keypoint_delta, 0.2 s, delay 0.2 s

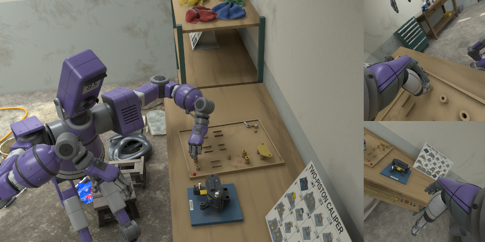R -298 925 1003, 1 100 0, 99 -1 -14, 96, tips 15 -12 123, 21 106 124, 4 106 125, -13 107 122. L -26 1144 1444, -3 100 -7, 35 7 93, 9, tips 15 -34 125, 24 -56 126, 7 -59 126, -10 -40 66. Base. Camera 2014, -4 55 83, 100 7 0

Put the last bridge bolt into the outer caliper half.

R500500500 L500500500497500492503501509t501489497i499505498m499507498r500500497 B500500500
